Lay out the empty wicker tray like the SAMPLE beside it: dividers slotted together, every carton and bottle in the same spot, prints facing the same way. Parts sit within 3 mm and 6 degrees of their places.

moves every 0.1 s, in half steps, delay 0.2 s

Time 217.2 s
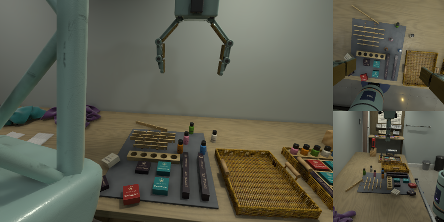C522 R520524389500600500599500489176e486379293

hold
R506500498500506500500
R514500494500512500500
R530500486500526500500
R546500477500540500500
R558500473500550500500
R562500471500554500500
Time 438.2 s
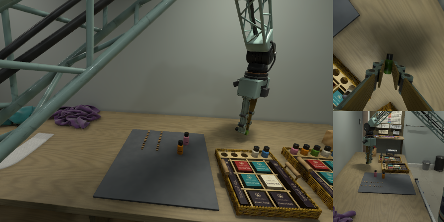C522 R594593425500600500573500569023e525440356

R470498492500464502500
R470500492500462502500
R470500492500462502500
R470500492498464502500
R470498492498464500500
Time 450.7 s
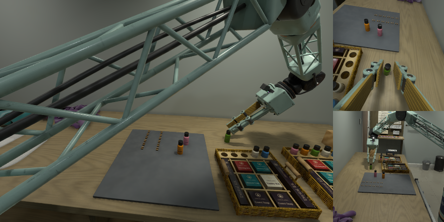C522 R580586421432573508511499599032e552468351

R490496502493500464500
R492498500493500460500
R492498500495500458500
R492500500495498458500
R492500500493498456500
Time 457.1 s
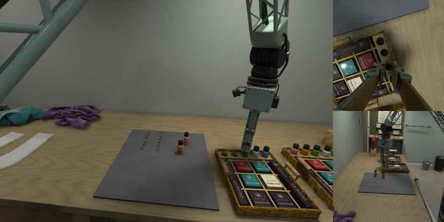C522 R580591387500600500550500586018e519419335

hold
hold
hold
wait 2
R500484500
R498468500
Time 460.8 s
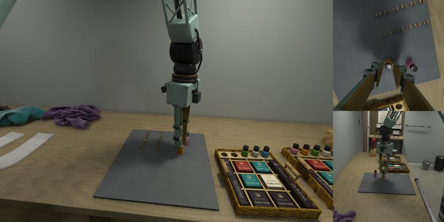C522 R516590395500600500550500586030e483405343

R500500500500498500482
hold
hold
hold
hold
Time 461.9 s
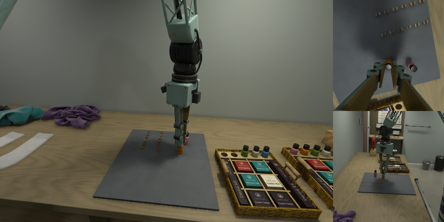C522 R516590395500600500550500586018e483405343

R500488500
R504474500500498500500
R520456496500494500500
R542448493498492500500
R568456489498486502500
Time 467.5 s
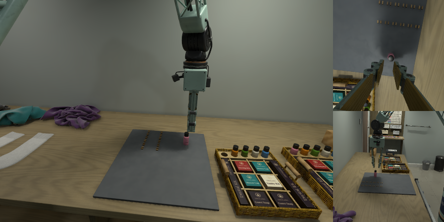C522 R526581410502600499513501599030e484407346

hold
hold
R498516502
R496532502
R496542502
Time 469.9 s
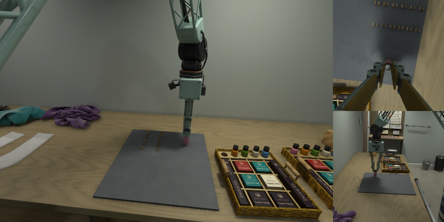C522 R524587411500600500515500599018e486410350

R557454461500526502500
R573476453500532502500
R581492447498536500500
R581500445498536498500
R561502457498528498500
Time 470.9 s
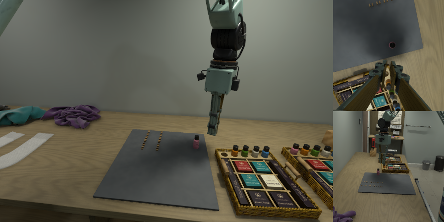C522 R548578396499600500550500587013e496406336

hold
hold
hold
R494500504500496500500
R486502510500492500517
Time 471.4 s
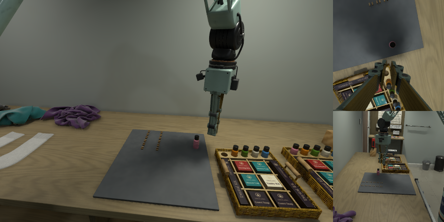C522 R548578396500600500549500587013e496406336

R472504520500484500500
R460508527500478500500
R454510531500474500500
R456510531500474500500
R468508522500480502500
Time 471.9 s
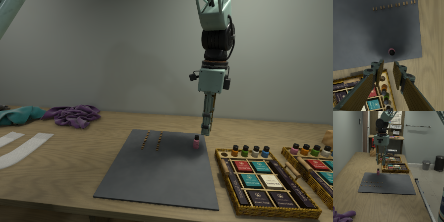C522 R540580401500600500535500594030e492406340

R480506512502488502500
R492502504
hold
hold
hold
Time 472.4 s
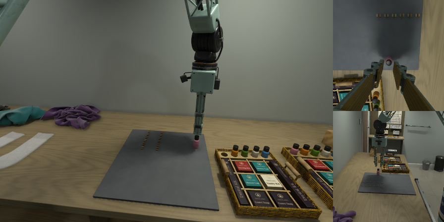C522 R535581405500600500525500597030e490407342

R498516502
R496534504
R498542504
R500536500
R500524500
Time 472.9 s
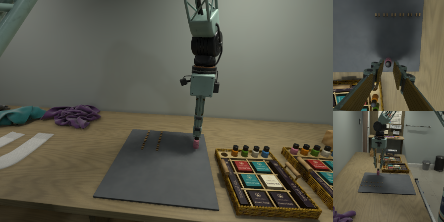C522 R534587405500600500526500597030e492410345

R500514500
hold
R500502500
hold
R500500500500500500482
hold
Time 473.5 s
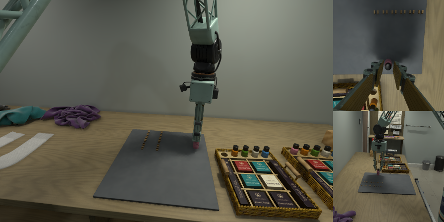C522 R534590405500600500526500597030e493411347

R500500500
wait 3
R500500500500500500492
hold
hold
R500486500
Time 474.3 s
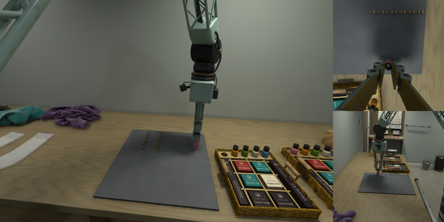C522 R534590405500600500526500597018e493411347

R504470496500502500500
R518450486500510500500
R538444475500520500500
R555456463498530502500
R565480457498536502500
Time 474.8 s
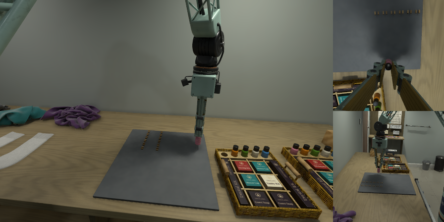C522 R538581402500600501533499594018e492407341

R571496451498538500500
R571500451498538498500
R563508457498534498500
R550518467498526498500
R530526480498516496500
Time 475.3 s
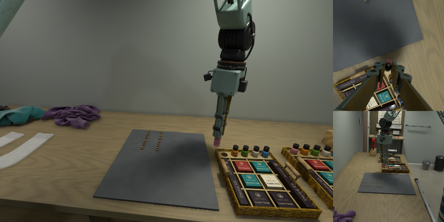C522 R556579390498600501562501578018e502407333

R512528490
R502518498
R498506500500500498500
hold
R500500502
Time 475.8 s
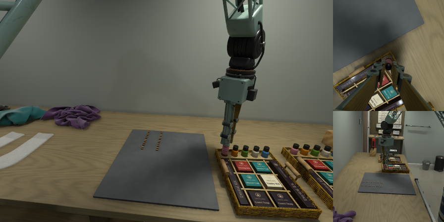C522 R560584387500600500568500574018e505410334

hold
hold
R500502500
R502504500
R502508502
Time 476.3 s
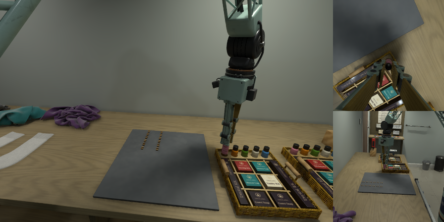C522 R560584388500600500568500573018e506410334

R500510502
R500510500
R500510500
R500512500
R500512500
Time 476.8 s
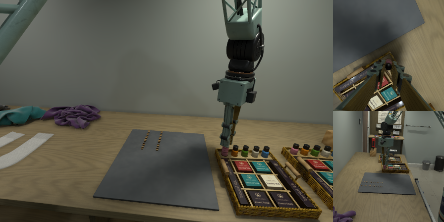C522 R560587388500600500568500573018e507411335

R500510500
R500510500
R500512500
R500510500
R500506500
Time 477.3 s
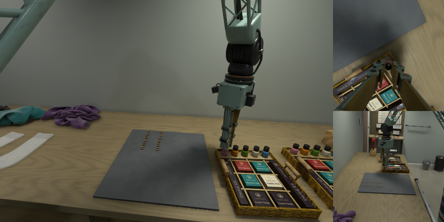C522 R560590388500600500568500573018e508413337

R500504500
R500502500500500500510
R500500500500500500506
hold
hold
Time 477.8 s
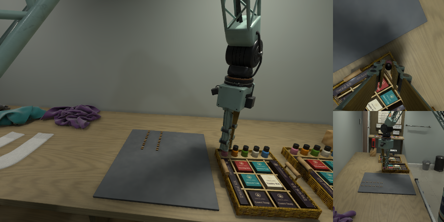C522 R560591388500600500568500573021e509413337

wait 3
R500498500
R500490500
R500478498
R504458494
R510442488500500500540
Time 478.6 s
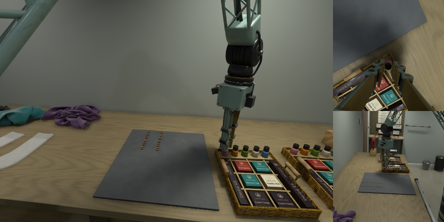C522 R560589388500600500568500573024e507412336

R516432478500500500540
R522430468498500500540
R529430458498500502540
R537430449498500502540
R545428437498502502540
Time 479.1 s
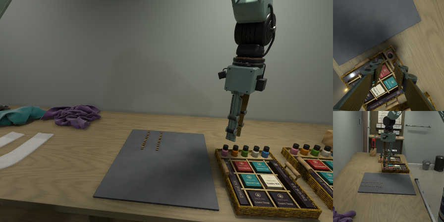C522 R565571381500600501568499574051e502403325

R549428429498502500540
R555432421498500500540
R555438421498500500540
R547454437498500500540
R531470458496500500537
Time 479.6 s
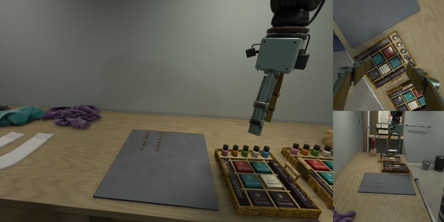C522 R578552363500600502568499573123e500396309

R516488478
hold
hold
hold
hold
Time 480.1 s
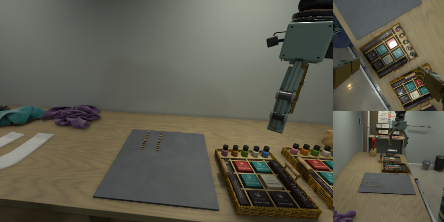C522 R582548357499600500568500573160e501396305

hold
hold
hold
hold
hold
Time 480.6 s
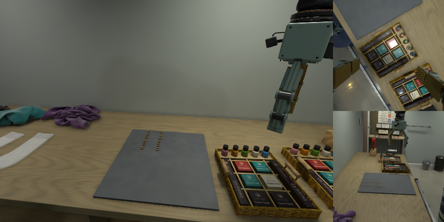C522 R582548357500600500568500573160e501396306

hold
hold
hold
hold
hold
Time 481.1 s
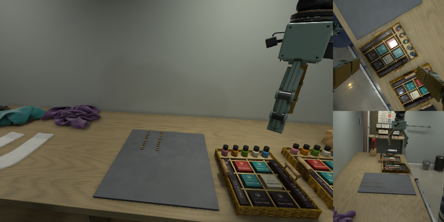C522 R582548357500600500568500573160e501396306

done
